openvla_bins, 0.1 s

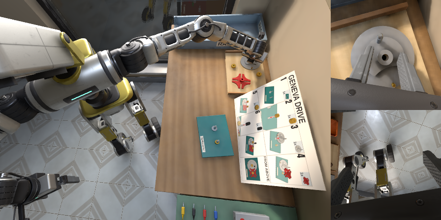R -373 276 568, 10 39 92, -90 42 -8, 110. L 500 -297 918, 39 -8 92, 81 50 -30, 38. Base. Camera 824, -10 -39 -92

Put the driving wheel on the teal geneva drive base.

128 128 128 128 128 128 255 128 128 128 128 128 127 88 128 128 128
